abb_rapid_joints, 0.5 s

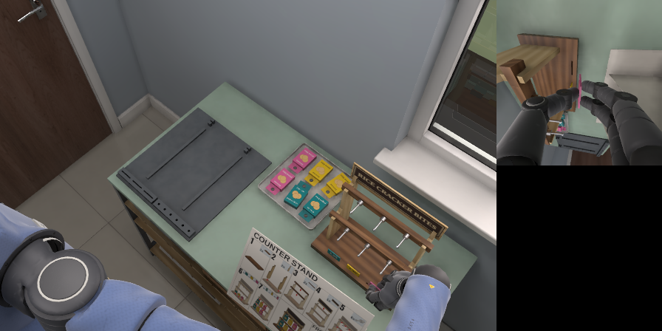R joints 81 85 -111 89 -48 17 -73, 590 -727 166, 18 31 -93, -97 22 -12, 0, tips 0 -10 176, 15 12 178, -15 12 178. Torso joints 905. Base. Camera 18 -694 1620, 44 31 -85, 52 -85 -4
MoveAbsJ [81.2,84.9,-111.3,88.6,-47.8,16.8,-73.1], vmax, fine, tool0;
g_MoveTo 0.0;
Set_thumb [0.0,-10.4,176.5];
Set_index [15.2,11.7,178.1];
Set_middle [-15.2,11.7,177.9];
Set_torso [904.7];
Set_base [0.0,0.0,0.0];

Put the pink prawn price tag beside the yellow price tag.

MoveAbsJ [76.5,78.1,-115.6,82.7,-37.7,17.6,-70.8], vmax, fine, tool0;
g_MoveTo 0.4;
Set_thumb [0.0,-7.4,175.4];
Set_index [15.2,8.7,177.0];
Set_middle [-15.2,8.7,176.7];
Set_base [0.0,-0.1,0.0];
